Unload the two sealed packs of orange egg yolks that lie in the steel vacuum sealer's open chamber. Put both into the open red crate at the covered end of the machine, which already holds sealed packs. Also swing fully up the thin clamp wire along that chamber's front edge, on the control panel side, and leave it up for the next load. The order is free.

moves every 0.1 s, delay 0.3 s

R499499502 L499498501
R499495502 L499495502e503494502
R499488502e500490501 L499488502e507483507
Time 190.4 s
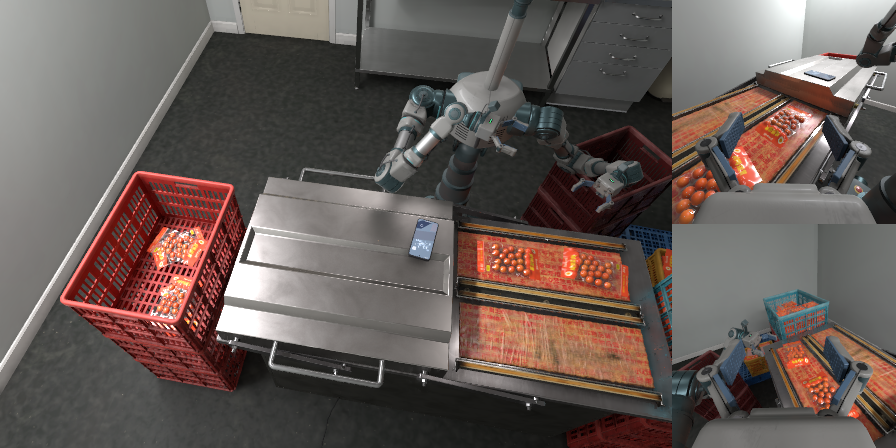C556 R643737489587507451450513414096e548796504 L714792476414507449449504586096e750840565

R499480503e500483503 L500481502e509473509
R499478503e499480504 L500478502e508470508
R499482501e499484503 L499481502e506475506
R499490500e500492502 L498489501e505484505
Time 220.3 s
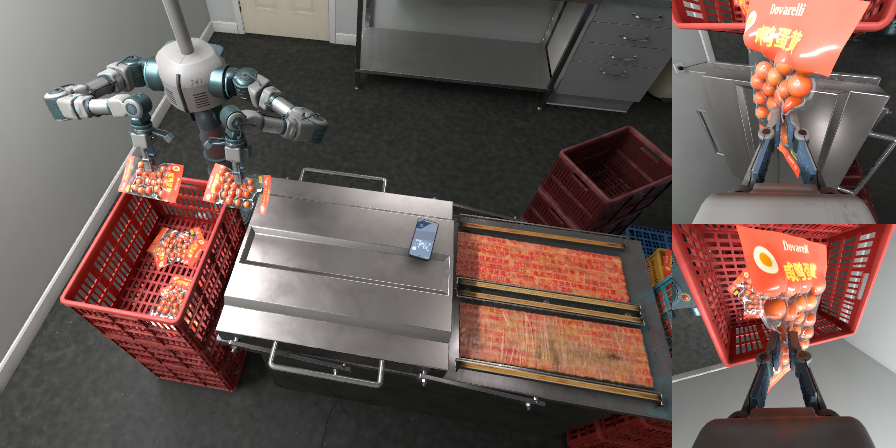C556 R339778499494594466484466407010e266743539 L417778486495594467516534593006e477769539

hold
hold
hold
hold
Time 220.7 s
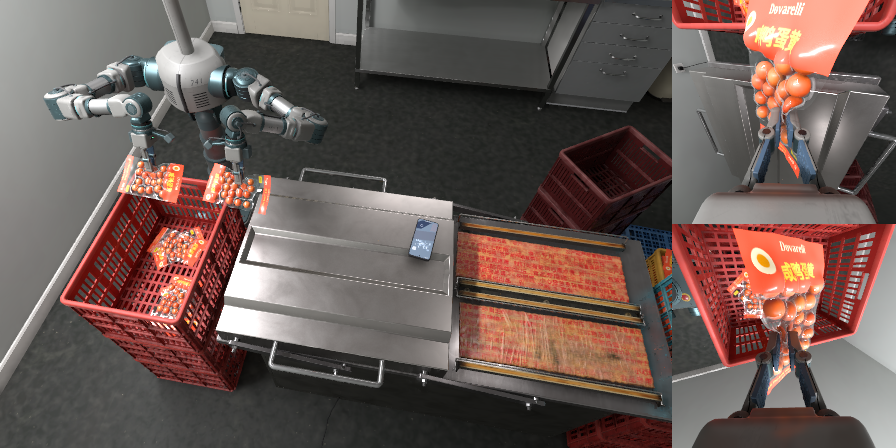C556 R339778499494594466484466407010e266743539 L417778486495594467516534593006e477769539

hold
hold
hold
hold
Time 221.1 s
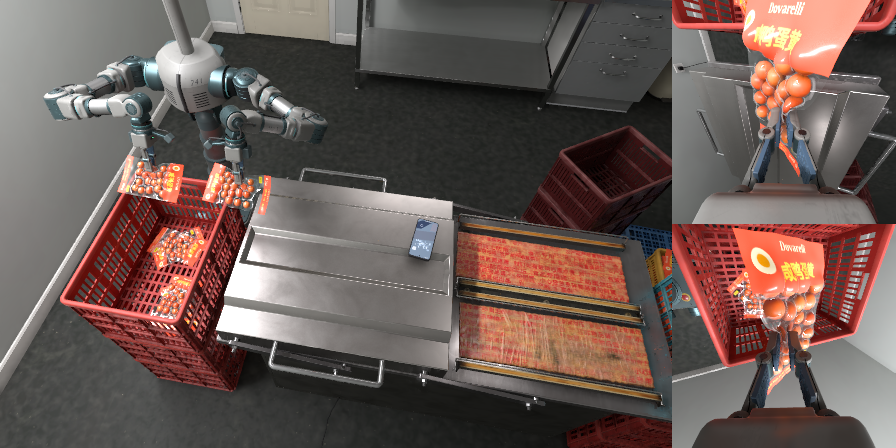C556 R339778499494594466484466407010e266743539 L417778486495594467516534593006e477769539

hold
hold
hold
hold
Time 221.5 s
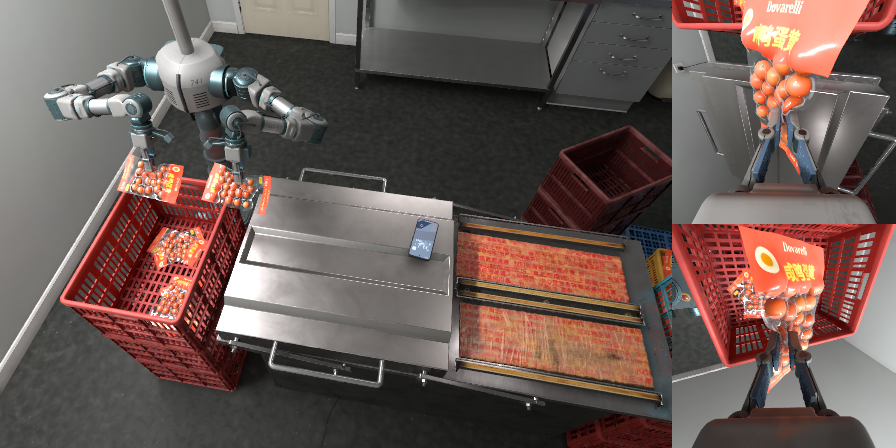C556 R339778499494594466484466407010e266743539 L417778486495594467516534593006e477769539

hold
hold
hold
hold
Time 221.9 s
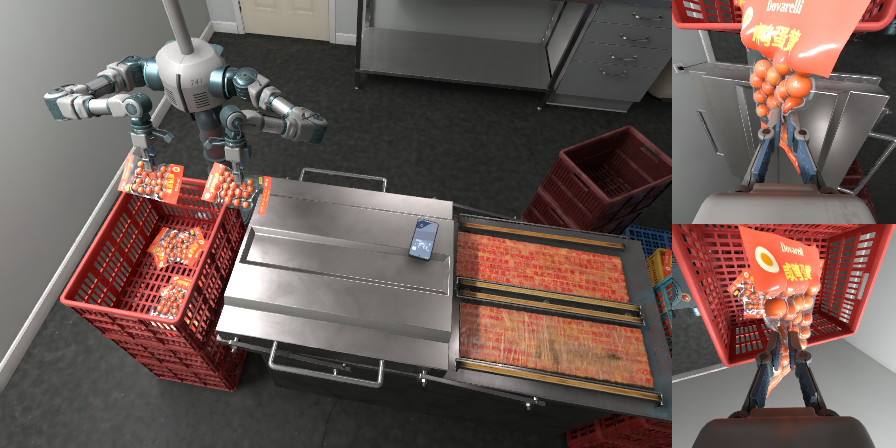C556 R339778499494594466484466407010e266743539 L417778486495594467516534593006e477769539

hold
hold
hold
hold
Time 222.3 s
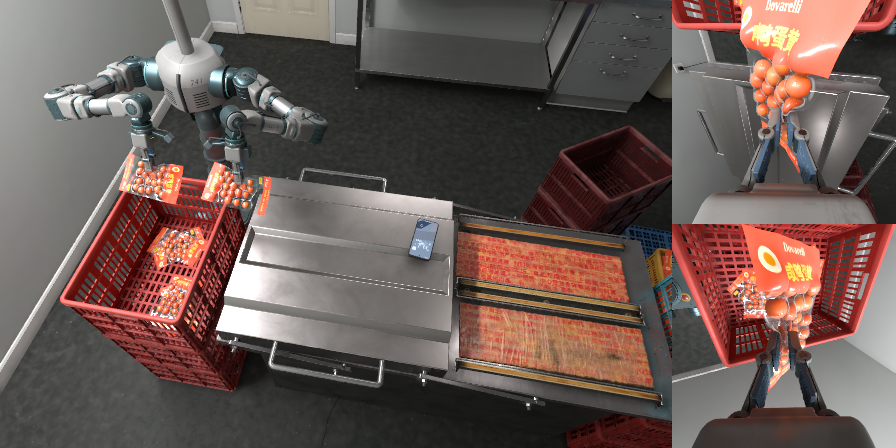C556 R339778499494594466484466407010e266743539 L417778486495594467516534593006e477769539

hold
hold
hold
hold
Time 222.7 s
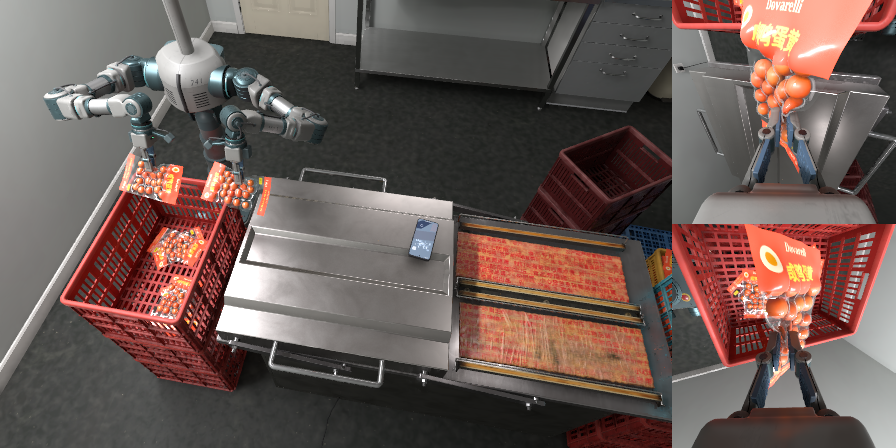C556 R339778499494594466484466407010e266743539 L417778486495594467516534593006e477769539

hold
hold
R499497502500500500495
hold
